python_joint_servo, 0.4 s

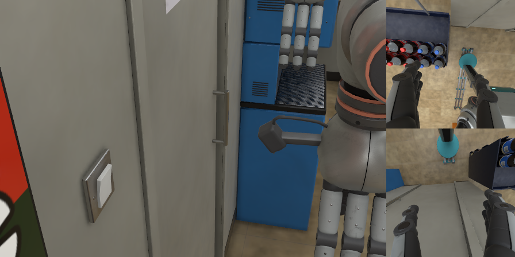R joints 151 -9 -112 43 154 -115 -35, 484 17 1655, 0 0 -100, 0 100 0, 126, tips 0 -75 145, 23 74 147, 0 74 147, -23 74 147. L joints -3 140 17 70 -44 113 -90, 413 455 1611, 0 0 -100, 0 -100 0, 110, tips 0 60 151, 23 -67 150, 0 -67 150, -23 -67 150. Torso joints 891. Camera 476 839 1961, 21 -83 -52, -97 -24 -2
right.servo_j([2.642, -0.160, -1.952, 0.748, 2.692, -2.010, -0.614])
right.gripper.move(0.126)
right.move_thumb(0.000, -0.075, 0.145)
right.move_index(0.023, 0.074, 0.147)
right.move_middle(0.000, 0.074, 0.147)
right.move_ring(-0.023, 0.074, 0.147)
left.servo_j([-0.057, 2.435, 0.302, 1.226, -0.761, 1.967, -1.578])
left.gripper.move(0.110)
left.move_thumb(0.000, 0.060, 0.151)
left.move_index(0.023, -0.067, 0.150)
left.move_middle(0.000, -0.067, 0.150)
left.move_ring(-0.023, -0.067, 0.150)
torso.move(0.891)

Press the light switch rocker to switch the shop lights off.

left.gripper.move(0.000)
left.move_thumb(0.000, -0.036, 0.133)
left.move_index(0.023, -0.015, 0.156)
left.move_middle(0.000, -0.015, 0.156)
left.move_ring(-0.023, -0.015, 0.156)
